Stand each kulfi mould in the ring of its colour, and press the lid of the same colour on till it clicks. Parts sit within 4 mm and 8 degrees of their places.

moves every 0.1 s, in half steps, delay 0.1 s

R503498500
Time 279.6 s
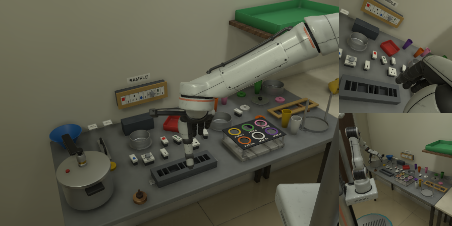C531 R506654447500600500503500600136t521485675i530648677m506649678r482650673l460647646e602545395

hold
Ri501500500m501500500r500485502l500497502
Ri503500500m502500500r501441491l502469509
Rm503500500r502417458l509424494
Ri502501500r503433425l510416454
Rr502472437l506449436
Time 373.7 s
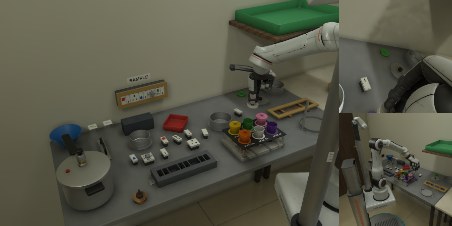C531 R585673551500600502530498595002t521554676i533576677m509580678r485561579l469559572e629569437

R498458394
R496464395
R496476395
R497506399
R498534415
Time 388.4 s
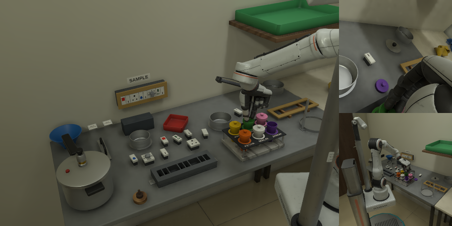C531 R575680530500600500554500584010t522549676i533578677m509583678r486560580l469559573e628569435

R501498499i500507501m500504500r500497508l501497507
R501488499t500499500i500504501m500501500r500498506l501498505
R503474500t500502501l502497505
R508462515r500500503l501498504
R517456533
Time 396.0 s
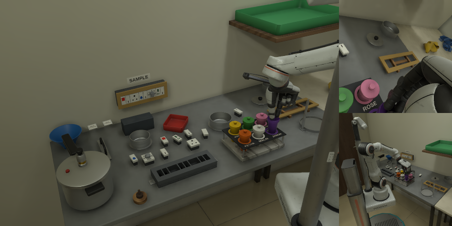C531 R598673520500600500553500585002t522554676i533575677m509579677r486560580l469560572e646571414

R503534500t500502500i500499500m500498500
R503528500t500499500i500501500m500501500
R503516500t500499500i500501500m500501500
Rt500498500i500502500m500502500
Rt500498500i500503500m500503500
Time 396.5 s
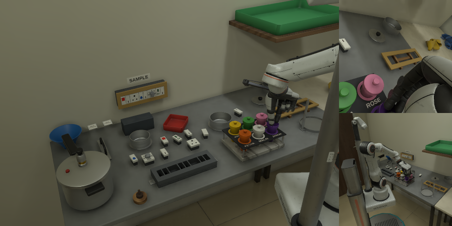C531 R598680520500600500553500585004t522552676i534576677m509580678r486560580l469560572e644570417

Rt500494500i500508500m500505500r500499502l500499502
Rt500493500i500509500r500498506
R500496500t499493500r500499505l501497507
R500484500t499498500m500501500r500498509l501499504
R501466499t500497501i500505501m500505500l501498507
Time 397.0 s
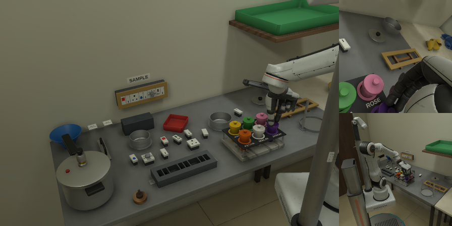C531 R598680520500600500553500585019t522545676i534585677m509585678r486559585l469558576e644571417

R505440490t500492501i500510501m500510500r500499506l501499506
R507422480t500488500i500514500m500514500l501498504
R510416472r500500502l501500502
R511426471
R509444478l500500501
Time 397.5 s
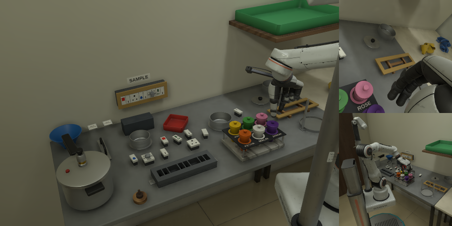C531 R599663516499600501553500585045t521533677i534600678m509600678r486557593l470555584e651574409

R506466486
R503486494
hold
hold
hold
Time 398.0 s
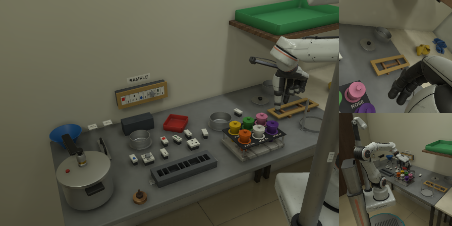C531 R600655513500600500553500585048t521532676i534601678m509601678r486557594l470555584e655576405

hold
hold
hold
hold
hold
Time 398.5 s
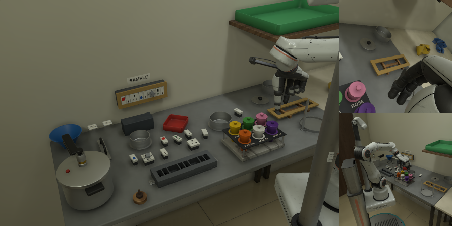C531 R600655513500600500553500585048t521532676i534601678m509601678r486557594l470555584e655575405

hold
hold
hold
hold
hold
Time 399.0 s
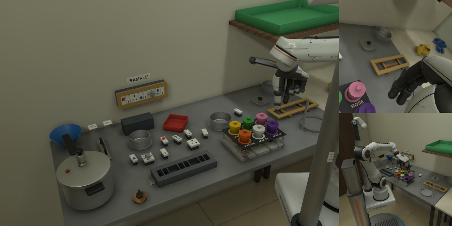C531 R600655513500600500553500585048t521532676i534601678m509601678r486557594l470555584e655575405

done
